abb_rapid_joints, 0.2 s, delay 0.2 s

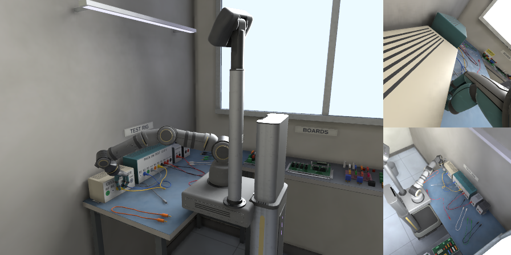R joints -23 70 19 46 -44 90 147, 543 187 54, 12 3 -99, -20 -98 -5, 5, tips 9 29 104, 17 47 106, 4 47 105. Torso joints 577. Base. Camera -379 997 625, 51 -83 -22, -86 -51 -2
MoveAbsJ [-23.4,69.6,18.7,46.4,-44.5,90.3,147.1], vmax, fine, tool0;
g_MoveTo 5.1;
Set_thumb [8.8,29.5,104.2];
Set_index [17.5,46.9,106.0];
Set_middle [3.7,47.4,105.2];
Set_torso [577.0];
Set_base [0.0,0.0,0.0];

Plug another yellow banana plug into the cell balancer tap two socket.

MoveAbsJ [-24.5,72.8,18.3,39.8,-44.8,92.1,145.0], vmax, fine, tool0;
g_MoveTo 0.0;
Set_thumb [16.2,57.5,91.0];
Set_index [16.0,27.0,96.4];
Set_middle [4.1,37.9,100.7];
Set_base [0.1,0.0,0.0];
